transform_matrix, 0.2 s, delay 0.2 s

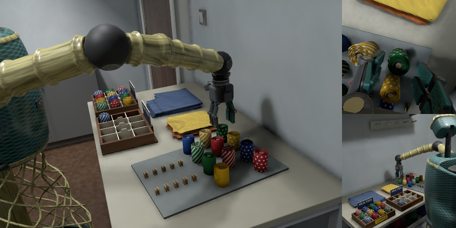R 905 -20 105, 1 -1 -100, 94 35 0, 62. Base. Camera 721 -1089 630, -1 91 -41, 100 -3 -9
matrix: -0.347 0.938 0.006 0.905 0.938 0.347 -0.010 -0.020 -0.012 0.002 -1.000 0.105; gripper: 0.062
base: 0.000 0.000 0.000

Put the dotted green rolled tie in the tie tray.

matrix: -0.347 0.938 0.006 0.904 0.938 0.347 -0.010 -0.020 -0.011 0.002 -1.000 0.084
